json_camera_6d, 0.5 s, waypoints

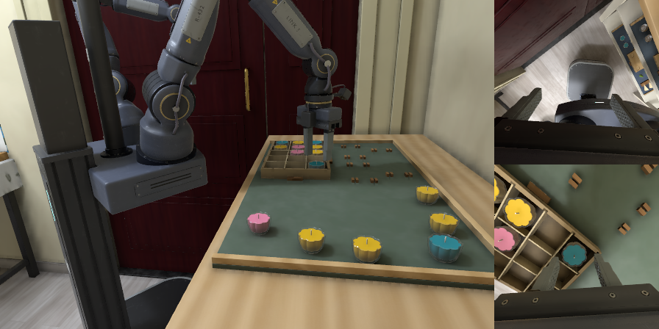R 184 -30 826, 5 95 32, 56 24 -79, 55. L -233 -315 1190, 5 95 32, 63 22 -74, 110. Base. Camera 1166, -5 -95 -32
{"right": {"position": [0.184, -0.030, 0.826], "rotation": [0.827, -0.222, 0.516, 0.559, 0.238, -0.794], "gripper": 0.055}, "left": {"position": [-0.233, -0.315, 1.190], "rotation": [0.773, -0.240, 0.587, 0.632, 0.217, -0.744], "gripper": 0.110}, "base": [0.000, 0.000, 0.000]}

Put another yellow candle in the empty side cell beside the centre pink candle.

{"right": {"position": [0.324, -0.002, 0.686], "rotation": [0.910, -0.181, 0.374, 0.412, 0.269, -0.871], "gripper": 0.055}, "left": {"position": [-0.232, -0.315, 1.190], "rotation": [0.773, -0.241, 0.587, 0.632, 0.216, -0.744], "gripper": 0.110}, "base": [0.000, 0.000, 0.000]}
